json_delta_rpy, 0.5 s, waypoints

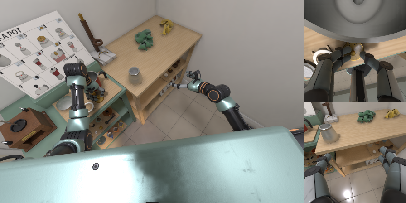R 520 -231 911, 78 43 -45, 48 -88 0, 118, tips 0 -68 145, 12 67 147, -12 67 147. L 517 292 819, 0 0 -100, 32 -95 0, 20, tips 0 19 145, 12 -18 146, -12 -18 147. Base. Camera 117 -9 1429, 46 -6 -88, -13 -99 0

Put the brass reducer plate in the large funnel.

{"right": {"position": {"x": -0.5, "y": 0.2, "z": 0.4}, "rotation": {"roll": -0.1, "pitch": 0.0, "yaw": 0.0}, "grip": 0.93, "thumb": {"thumb_x": 0.0, "thumb_y": 0.6, "thumb_z": 0.5}, "index": {"index_x": 0.0, "index_y": 0.5, "index_z": 0.3}, "middle": {"middle_x": 0.0, "middle_y": 0.5, "middle_z": 0.3}}, "left": {"position": {"x": -0.3, "y": -0.1, "z": -2.8}, "rotation": {"roll": -0.1, "pitch": -0.1, "yaw": -0.1}, "grip": 0.08, "thumb": {"thumb_x": 0.0, "thumb_y": -5.0, "thumb_z": 0.0}, "index": {"index_x": 0.0, "index_y": 5.0, "index_z": 0.0}, "middle": {"middle_x": 0.0, "middle_y": 5.0, "middle_z": 0.0}}, "base": {"forward": 0.1, "left": 0.1, "turn_left": 0.0}}
